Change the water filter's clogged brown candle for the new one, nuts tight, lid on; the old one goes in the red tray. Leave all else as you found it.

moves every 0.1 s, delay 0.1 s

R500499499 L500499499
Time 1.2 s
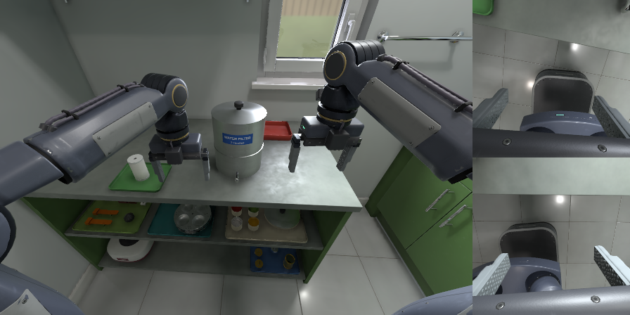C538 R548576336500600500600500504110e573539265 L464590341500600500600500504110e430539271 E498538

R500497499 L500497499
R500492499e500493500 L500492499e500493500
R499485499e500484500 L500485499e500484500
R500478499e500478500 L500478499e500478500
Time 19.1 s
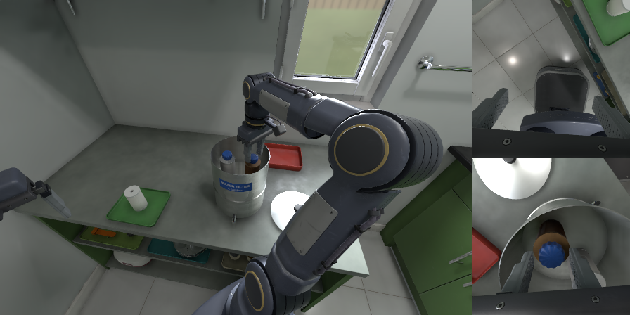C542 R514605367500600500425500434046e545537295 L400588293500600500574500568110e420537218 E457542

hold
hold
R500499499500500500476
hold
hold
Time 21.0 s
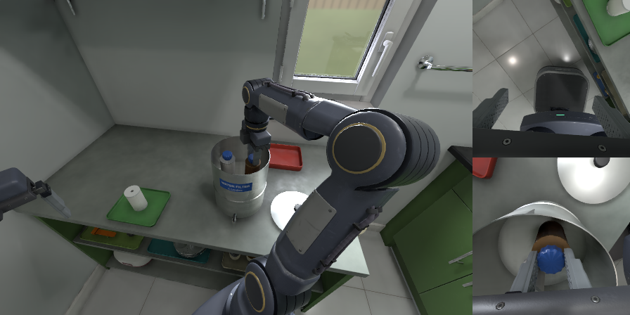C542 R514607367500600500545500411033e545537296 L400588293500600500574500567110e420537218 E457542

R501500499500444500500
R501500499500444500500
R501500499500443500500
R501500499500442500500
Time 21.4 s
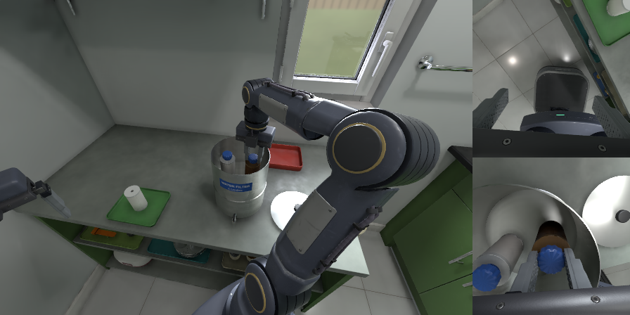C542 R514607367500600500598500481033e545537296 L400588293500600500574500568110e420537218 E457542

R501500499500444500500
R501500499500444500500
R501500499500443500500
R501500499500443500500
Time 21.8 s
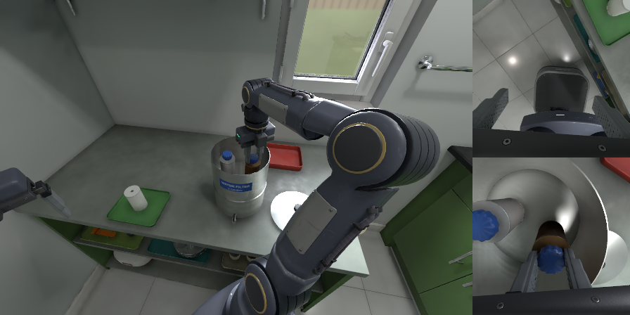C542 R514607367500600500587500549033e545537296 L400588293500600500574500568110e420537218 E457542

R501500499500443500500
R501500499500444500500
R501500499500443500500
R501501499500443500500
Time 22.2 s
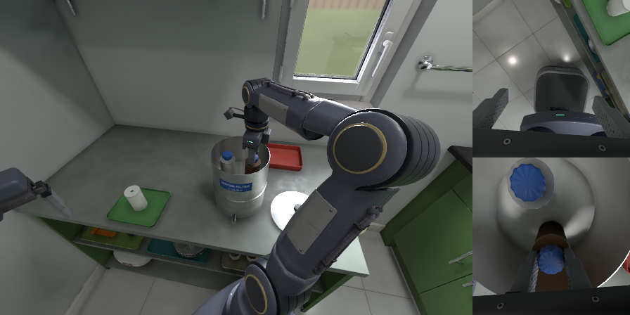C542 R514607367500600500513500599033e545537296 L400588293500600500574500567110e420537218 E457542

R501501499500444500500
R500501499500443500500
R501501499500444500500
R501501499500444500500
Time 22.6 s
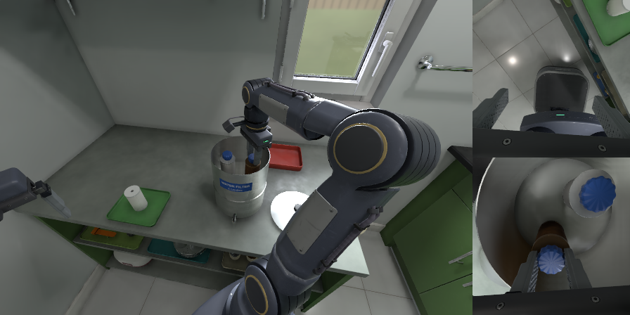C542 R514607367500600500446500584033e545537296 L400588293500600500574500568110e420537218 E457542

R501501499500443500500
R501501499500443500500
R501501499500447500500
R501501499500466500500
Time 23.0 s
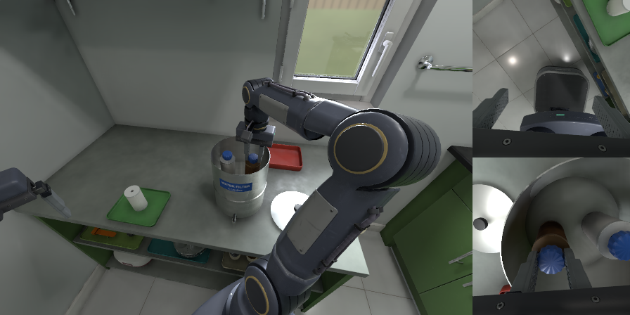C542 R514607367500600500402500519033e545537296 L400588293500600500574500568110e420537218 E457542

R501501499500486500500
hold
R501501499500500500500
hold
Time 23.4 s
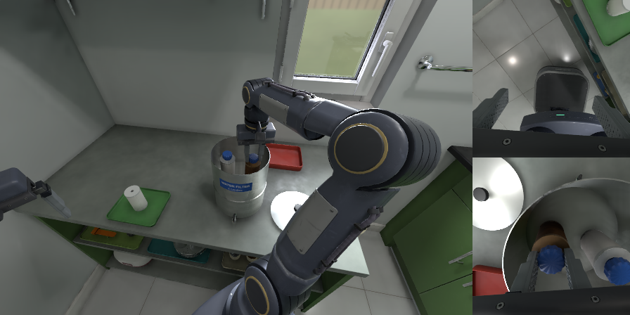C542 R514607367500600500401500489033e545537296 L400588293500600500574500567110e420537218 E457542

R501501499500500500511
hold
hold
hold
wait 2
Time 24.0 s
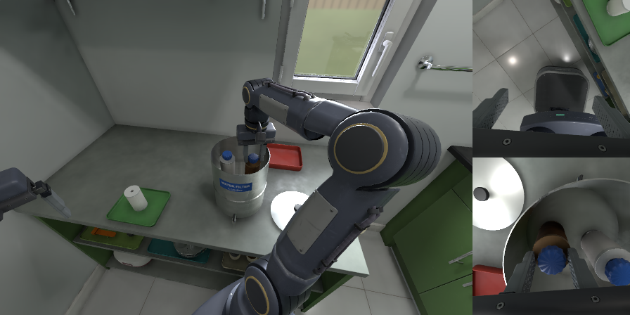C542 R515608367500600500401500488044e545537296 L400588293500600500574500567110e420537218 E457542

R499499499500504500500
R500499499500524500500
R500499499500545500500
R500499499500556500500
